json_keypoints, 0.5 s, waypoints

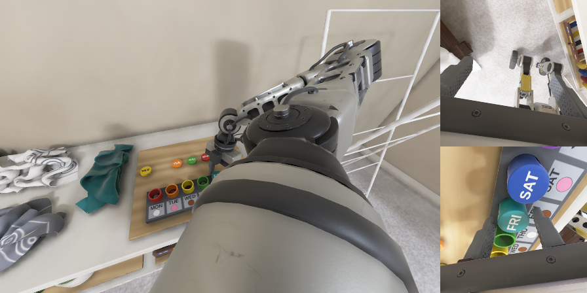R 208 -358 59, 8 24 -97, -95 33 0, 53. L 362 269 306, 0 0 -100, 0 -100 0, 110. Base. Head -66 43. Camera 74 -76 491, 30 -67 -68, -91 -41 0
{"right": {"points": [198.3, -387.2, 175.2, 242.5, -369.7, 59.2, 173.6, -345.9, 59.4]}, "left": {"points": [361.5, 269.1, 425.8, 361.7, 204.2, 305.8, 361.6, 334.2, 305.8]}, "base": [0.0, 0.0, 0.000], "head": [-1.153, 0.751]}

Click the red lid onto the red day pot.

{"right": {"points": [231.7, -418.1, 201.9, 276.4, -400.0, 86.1, 207.2, -376.8, 86.0]}, "left": {"points": [361.9, 269.1, 425.1, 362.1, 204.1, 305.1, 361.9, 334.1, 305.2]}, "base": [0.7, -0.1, -0.001], "head": [-1.150, 0.751]}
